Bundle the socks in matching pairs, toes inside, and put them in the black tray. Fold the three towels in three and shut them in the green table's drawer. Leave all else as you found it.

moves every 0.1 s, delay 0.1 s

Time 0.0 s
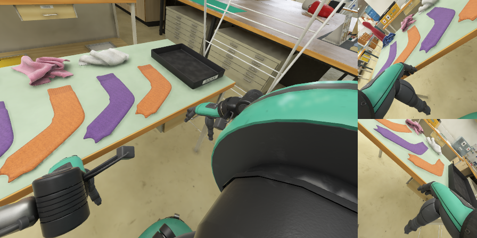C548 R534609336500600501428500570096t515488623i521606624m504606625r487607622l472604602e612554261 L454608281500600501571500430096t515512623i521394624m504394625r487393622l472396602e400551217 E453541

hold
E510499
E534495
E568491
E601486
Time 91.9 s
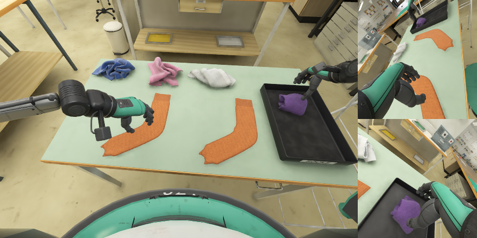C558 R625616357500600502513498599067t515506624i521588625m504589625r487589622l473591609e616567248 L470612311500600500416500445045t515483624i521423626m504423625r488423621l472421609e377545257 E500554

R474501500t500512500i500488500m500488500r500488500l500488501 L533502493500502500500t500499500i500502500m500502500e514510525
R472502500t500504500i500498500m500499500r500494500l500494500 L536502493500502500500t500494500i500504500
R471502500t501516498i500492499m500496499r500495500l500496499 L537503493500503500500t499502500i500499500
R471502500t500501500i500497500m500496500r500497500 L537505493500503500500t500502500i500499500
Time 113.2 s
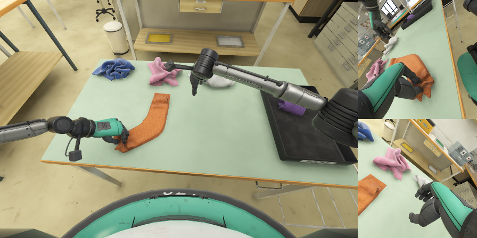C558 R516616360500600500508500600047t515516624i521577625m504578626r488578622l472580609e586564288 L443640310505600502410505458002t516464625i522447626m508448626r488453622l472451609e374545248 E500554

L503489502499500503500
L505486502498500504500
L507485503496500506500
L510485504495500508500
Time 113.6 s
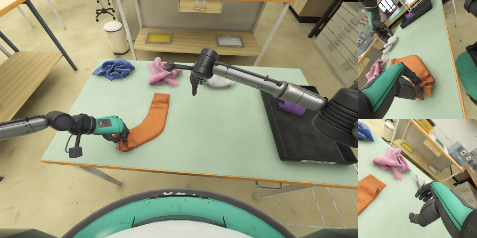C558 R516616360500600500508500600047t515516624i521577625m504578626r488578622l472580609e586564288 L444635310500600500409499458002t516464625i522448626m508448626r488453622l472451609e374544249 E500554

L512487506495500510500
L514488506495500511500
L514492507495500512500
L514497507495500512500
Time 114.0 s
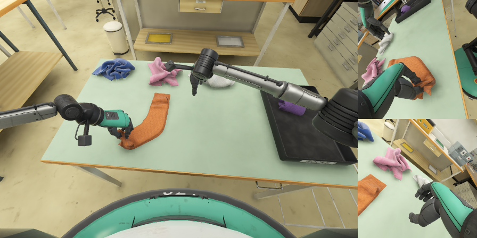C558 R516616360500600500508500600047t515516624i521577625m504578626r488578622l472580609e586564288 L448630312485599492411483458002t516464625i522448626m508448626r488453622l472451609e377546257 E500554

L515501508495500511500
L515502507495500511500
L515503507495500511500
L515505506495500511500
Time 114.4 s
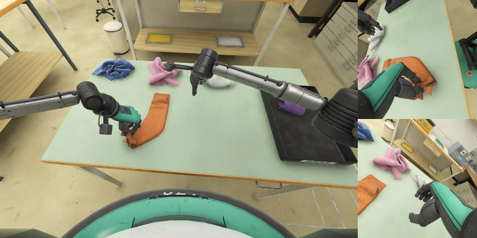C558 R516616360500600500508500600047t515516624i521577625m504578626r488578622l472580609e586564288 L454631315469594485415466460002t516464625i522448626m508448626r488453622l472451609e384549269 E500554

L513507506495500510500
L512508505496500509500
L509508504496500508500
L507508503497500506500
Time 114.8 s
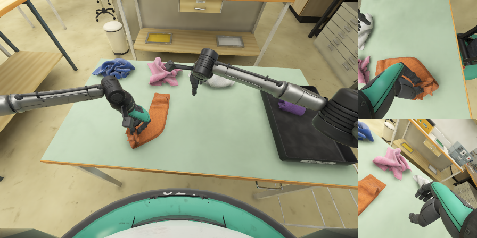C558 R516616360500600500508500600047t515516624i521577625m504578626r488578622l472580609e586564288 L459633317457588479421452462002t516464625i522448626m508448626r488453622l472451609e393553278 E500554

L504505501499501504500
hold
hold
L500500500i496525488
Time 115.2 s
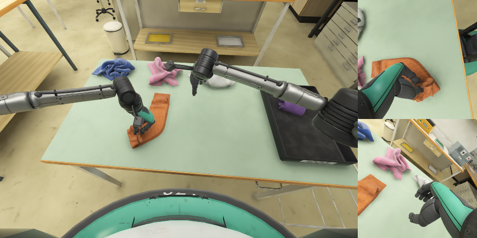C558 R516616360500600500508500600047t515516624i521577625m504578626r488578622l472580609e586564288 L460635318452585478423448464002t516465625i522448626m508448626r488453622l472451609e395554280 E500554

L502500501t503466484i497517492m497508495r499495500l499495500
L503500502t500490495i499498498m497494499r500489500l499488501e502497504
L503500502t499509499i498484500m498484500r499479501l499481501
L503499501t499514499i497482499m499487499r500484500l501482500
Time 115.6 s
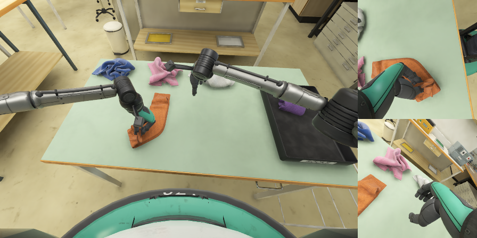C558 R516616360500600500508500600047t515516624i521577625m504578626r488578622l472580609e586564288 L461635318452585478423448464004t516463624i524445626m505444625r487445622l471443610e396553281 E500554

L503499501t499517500i497483499m499486500r501491499l501489499
L503499501t500508500i499493499m499494500r501495499l502494499
R500500500 L503500501t500502500i500499500r500496500
L504498501500500499500t500499500
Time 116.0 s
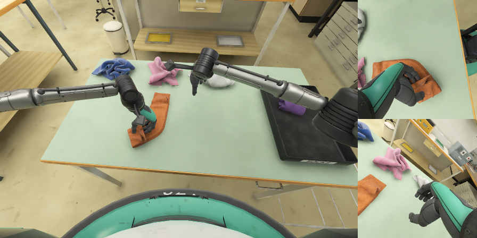C558 R516615360500600500508500600047t515516624i521577625m504578626r488578622l472580609e586564288 L462635319453585478423448464035t515478624i520428625m504429625r488431621l472428609e397553282 E500554

L505496503
L508494504500500499500
L509492504501500498500
L510490504
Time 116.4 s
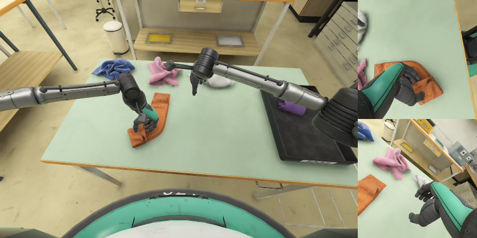C558 R516615360500600500508500600047t515516624i521577625m504578626r488578622l472580609e586564288 L465633320454586478422449464033t515477624i521430625m504429625r487429622l473427609e398553283 E500554

L509488504502500497500
L506488503503500494500
L500488501504499492500
L497489498504500490500
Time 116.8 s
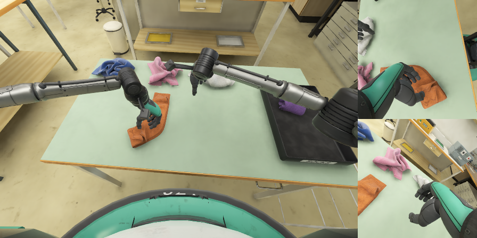C558 R516616360499600500508500600047t515516624i521577625m504578626r488578622l472580609e586564288 L468629321459589481419455462033t515477624i521430625m504429625r487429622l473427609e396551282 E500554

L496490497504500490500
L494491497505500490500
L493491497505500490500
L491491495505500490500
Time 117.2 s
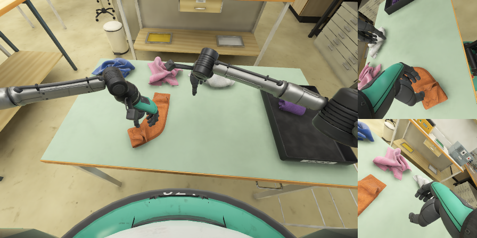C558 R516615360500600500508500600047t515516624i521577625m504578626r488578622l472580609e586564288 L466625321473595488414470459033t515477624i521430625m504429625r487429622l473427609e388550274 E500554

L489492494504500490500
L487494494504500491500
L487495494503500492500
L489496495502500494500
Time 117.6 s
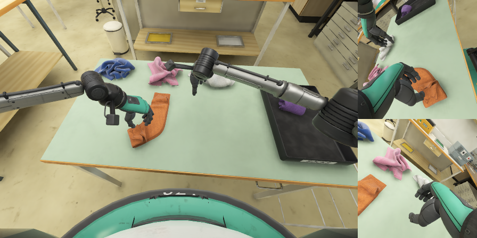C558 R516615360500600500508500600047t515516624i521577625m504578626r488578622l472580609e586564288 L462622319486599494411484458033t515477624i521430625m504429625r487429622l473427609e381547264 E500554

L492497496502499496500
L496498498
L498499499500500499500
hold
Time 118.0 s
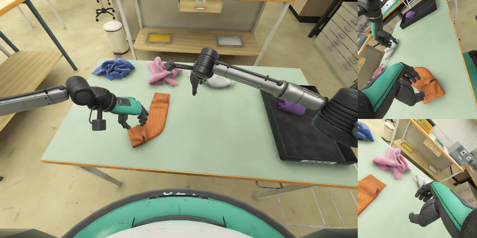C558 R516615360500600500508500600047t515516624i521577625m504578626r488578622l472580609e586564288 L459621317491599496410490457033t515477624i521430625m504429625r487429622l473427609e379546260 E500554

hold
L497501499501500498500t500504500i500496500m500496500r500496500l500496500
L495503497502500496500
L492504496503500493500
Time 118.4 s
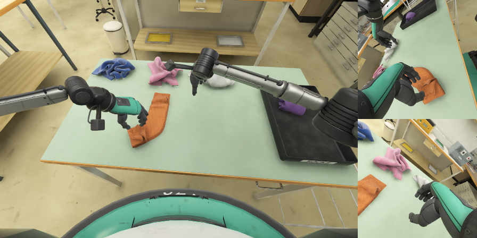C558 R516616360500600500508500600047t515516624i521577625m504578626r488578622l472580609e586564288 L459621317493600497410492458037t515479624i521428625m504427625r487427622l473425609e378546258 E500554

L491506495504500492500
L489508495505500491500
L490510495505500490500
L491511496505500489500
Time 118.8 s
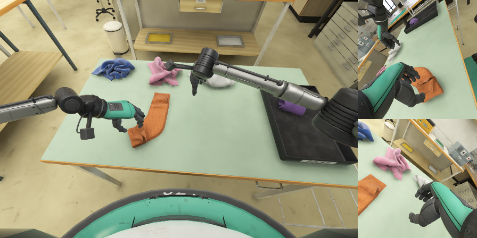C558 R516615360500600500508500600047t515516624i521577625m504578626r488578622l472580609e586564288 L455624316505600502410505458041t515481624i521426625m504425625r487425622l473423609e375545251 E500554

L492512496505500489500
L494513497505500489500
L495514499505500490500
L497515500
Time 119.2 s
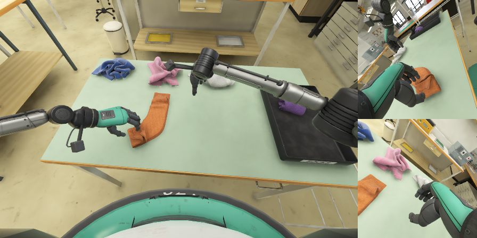C558 R516615360500600500508500600047t515516624i521577625m504578626r488578622l472580609e586564288 L453629314521597509412523459041t515481624i521426625m504425625r487425622l473423609e374546247 E500554

L499517499502500498500
L500516500
L500515499
L500512499
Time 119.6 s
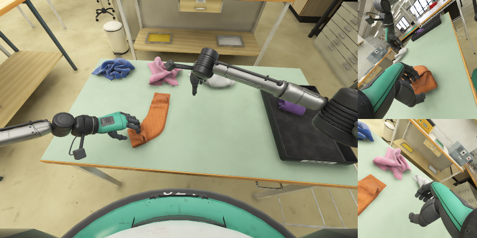C558 R516615360500600500508500600047t515516624i521577625m504578626r488578622l472580609e586564288 L453636315524596512413527459041t515481624i521426625m504425625r487425622l473423609e375550247 E500554

L500510500
L501505500
hold
hold
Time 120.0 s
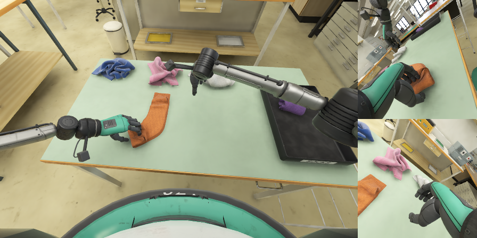C558 R516615360500600500508500600047t515516624i521577625m504578626r488578622l472580609e586564288 L453639315524596512413527459040t515481624i521426625m504425625r487425622l473423609e376551248 E500554

Lt500500501
Lt500498500i500502500m500502500r500503500l500502500
L501501501t500496500i500504500m500505500r500505500l500504500
L502501501t500495500i500504500r500505500
L503500501i500504500m500505500r500505500l500504500
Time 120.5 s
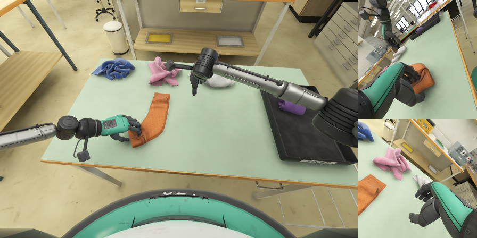C558 R516615360500600500508500600047t515516624i521577625m504578626r488578622l472580609e586564288 L453639315524596512413527459034t515477624i521429625m504429625r487429622l473427609e376551248 E500554

L503500501t500497500i500504500m500505500r500505500l500504500
L503500502t500497500i500504500m500505500r500505500l500504500
L503500502t500496500i500504500m500505500r500505500l500505500
L503499501i500504500m500505500r500505500l500505500
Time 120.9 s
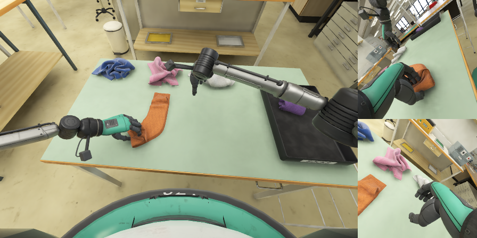C558 R516615360500600500508500600047t515516624i521577625m504578626r488578622l472580609e586564288 L454639315524596512413527459025t515474624i521434625m504435625r487435622l473432609e376552249 E500554

L503499501t500496500i500504500m500505500r500505500l500505500
L503500501t500496500i500504500m500505500r500505500l500505500
L503500501t500496500i500504500m500505500r500505500l500506500
L503500501t500496500i500504500m500506500r500506500l500506500
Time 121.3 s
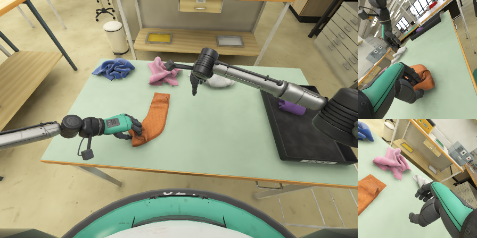C558 R516615360500600500508500600047t515516624i521577625m504578626r488578622l472580609e586564288 L455639316524596512413527459016t515470624i521439625m504440626r487441622l472438609e376552250 E500554

L503500501t500495500i500505500m500506500r500506500l500506500
L502500501t500495500i500505500m500506499r500506500l500506500
L502500501t500494500i500505500m501507499r500506500l500506500
L503500501t500493500i500506500r500506499l500506500
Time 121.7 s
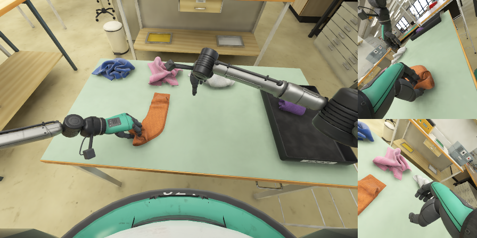C558 R516615360500600500508500600047t515516624i521577625m504578626r488578622l472580609e586564288 L456639316524596512413527459008t515467625i521443626m504445626r487448622l472446610e377553251 E500554

L503501501t500492499i500506499m500506499l500505500e501498505
Lt500496499i500507499m500507499
Li500508498
Lm501501499
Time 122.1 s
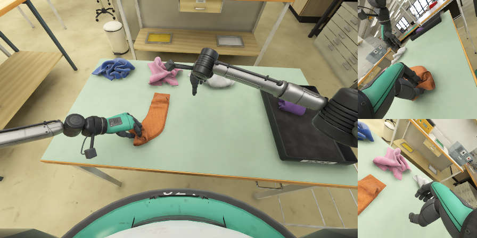C558 R516616360500600500508500600047t515516624i521577625m504578626r488578622l472580609e586564288 L457639317524596512413527459006t515469626i522447626m504449627r487452621l472451610e377552252 E500554

L500501500t501483496i499506498m501504498
Lt503468488i498512494m501508495
Lt505456478i497520490m501513493
Lt506454475i497523488m501514492
hold
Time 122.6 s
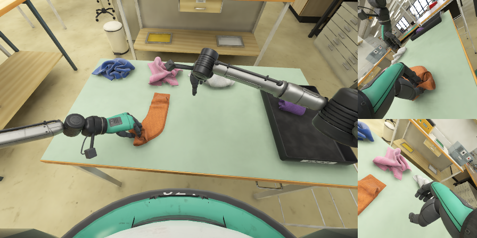C558 R516616360500600500508500600047t515516624i521577625m504578626r488578622l472580609e586564288 L457638317524596512413527459002t515465625i522447626m505449626r487452621l472451610e377552252 E500554

Lt506456476
hold
Lm503513493
hold
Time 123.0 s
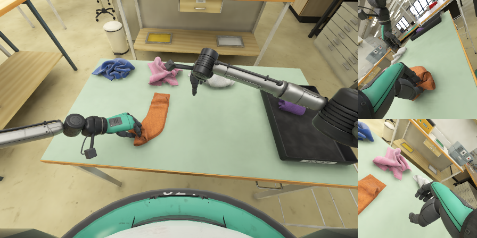C558 R516616360500600500508500600047t515516624i521577625m504578626r488578622l472580609e586564288 L457638317524596512413527459002t515465625i521447626m502449626r487452621l472451610e377552252 E500554

hold
hold
L502498500498498502500
L504494501497496504500
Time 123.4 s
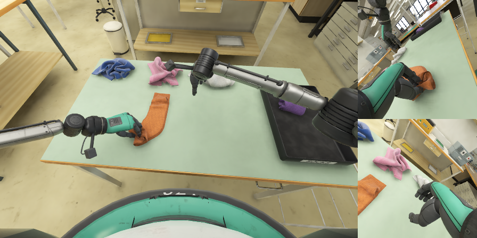C558 R516616360500600500508500600047t515516624i521577625m504578626r488578622l472580609e586564288 L457638317523597511413526458002t515465625i521447626m505449626r487452621l472451610e377551252 E500554

L507490502497495505500
L509487503496494506500
L510486504495493507500
L509486506495491508500
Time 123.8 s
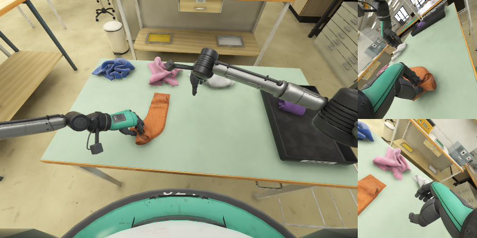C558 R516616360500600500508500600047t515516624i521577625m504578626r488578622l472580609e586564288 L460634318514599507415516450002t515465625i521447626m505449626r487452621l472451610e377545258 E500554

L509488507494490508500
L510489508494488508500
L512490509494488507500t506456476i497524488m501514492
L512490510494488507500
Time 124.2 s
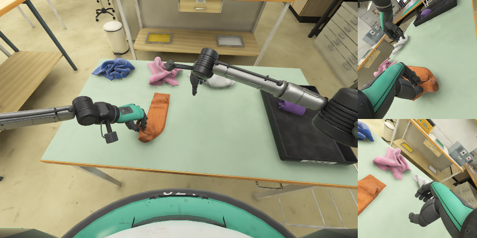C558 R516616360500600500508500600047t515516624i521577625m504578626r488578622l472580609e586564288 L463630320503600501421503438002t515465625i521447626m504449626r487452621l472451610e379546261 E500554

L512491511494488507500
L511492511494487507500t507456476m504514493
L510495510493488507500i496524488
L508497510493488507500
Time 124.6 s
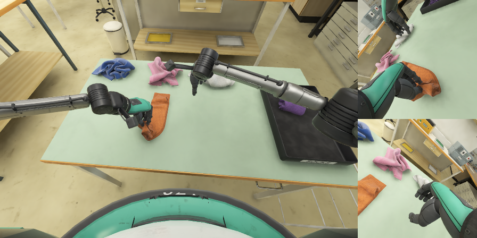C558 R516616360500600500508500600047t515516624i521577625m504578626r488578622l472580609e586564288 L468626324494600492434490425000t513464625i522448626m502449626r487452621l472451610e384548268 E500554

L507499511493488506500
L507500511493488505500m502516492
L507501510492488504500
L506502510492488504500t508456476
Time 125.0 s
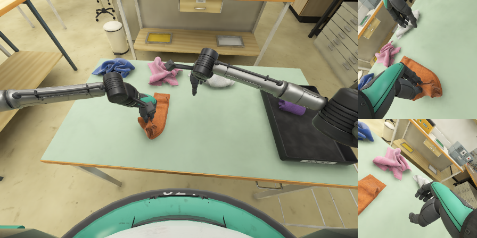C558 R516616360500600500508500600047t515516624i521577625m504578626r488578622l472580609e586564288 L471626328489597478451475416000t513463625i522448626m503448627r487452621l472451610e392550279 E500554

L505502511492489504500
L505502512492489504500
L504503513492488505500
L504504514492488505500
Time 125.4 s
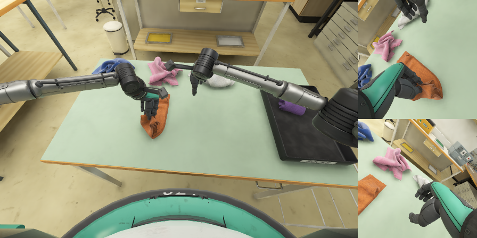C558 R516616360500600500508500600047t515516624i521577625m504578626r488578622l472580609e586564288 L473627333488593465467463413000t512463625i522449626m503448627r487452621l472451610e400551285 E500554

L504506515491490504500
L504508516490491503500
L504509515491492502500
L503510514493494502500
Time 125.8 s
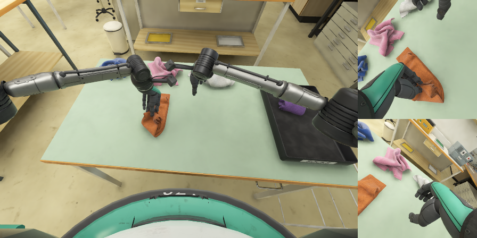C558 R516616360500600500508500600047t515516624i521577625m504578626r488578622l472580609e586564288 L474630339490586451481450416000t512463625i522449626m503448627r487452621l472451610e409553291 E500554

L502509511494495501500
L501507509495496501500
L501503506
L500501502
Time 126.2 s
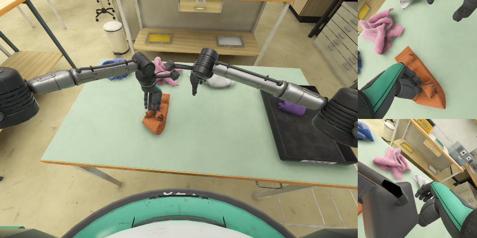C558 R516616360500600500508500600047t515516624i521577625m504578626r488578622l472580609e586564288 L475633342491582444486443419000t512463625i522449626m503448627r487452621l472451610e416555293 E500554

hold
hold
L500500501
L501500502t507465483i497517492m502510494r500496501l499496500
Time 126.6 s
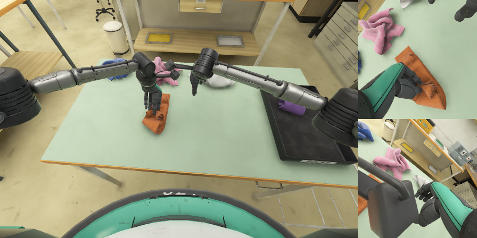C558 R516616360500600500508500600047t515516624i521577625m504578626r488578622l472580609e586564288 L475633342491583444486444419000t512463625i522449626m503448627r487452621l472451610e416555293 E500554

L501500503t504489495i499499498m501496497r500492500l499490501
Lt503510500i499484500m501486499r500483501l499478501
L500499502t503515500i499483501m501483499r500482500l500482500
L500499502t503517500i498483499m501485499r501487500l501490499
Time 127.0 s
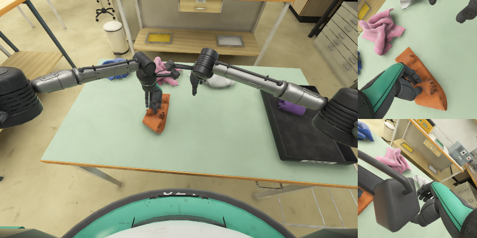C558 R516616360500600500508500600047t515516624i521577625m504578626r488578622l472580609e586564288 L475634343491583444486444419019t515469625i522436626m504436626r487437622l471432611e416555294 E500554

L501500503t501509499i499492499m500493499r501492499l502495499
L501500503t500502500i500498499m500499500l501497499
L501498505501500500500r500498500
L501495507502500500500
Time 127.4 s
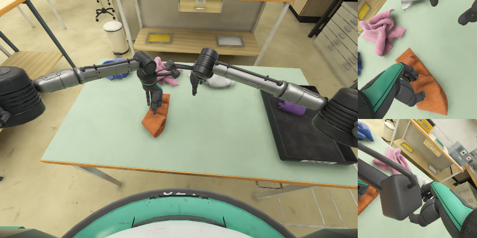C558 R516616360500600500508500600047t515516624i521577625m504578626r488578622l472580609e586564288 L476633345491583444486444418034t515478624i521429625m504429625r488429621l472428609e418555294 E500554

L501492510503500500500i500501500
L501490511504500499500
L501487509507500499500
L500485505509500499500
